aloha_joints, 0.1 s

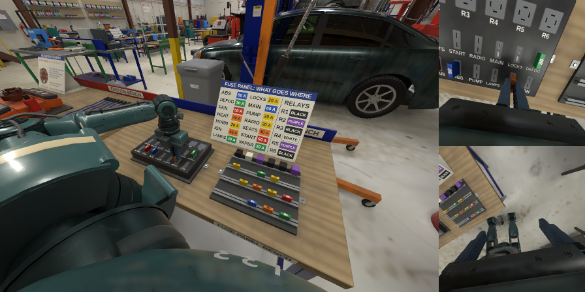R joints 153 35 -120 86 -42 105 -136, 393 -200 440, 0 0 -100, 0 -100 0, 110. L joints 115 105 -118 120 83 -90 34, 288 469 80, 0 0 -100, 31 -95 -1, 8. Torso joints 350. Base. Head 43 40. Camera 91 58 488, 56 52 -64, 68 -73 0
[2.007, 1.838, -2.055, 2.092, 1.440, -1.579, 0.600, 0.07, 2.670, 0.605, -2.094, 1.510, -0.732, 1.830, -2.365, 1.00, 0.350, 0.000, 0.000, 0.000, 0.751, 0.698]

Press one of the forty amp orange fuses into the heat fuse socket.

[1.997, 1.837, -2.067, 2.088, 1.433, -1.558, 0.599, 0.00, 2.669, 0.603, -2.094, 1.508, -0.732, 1.830, -2.365, 1.00, 0.350, 0.000, 0.000, 0.000, 0.749, 0.697]
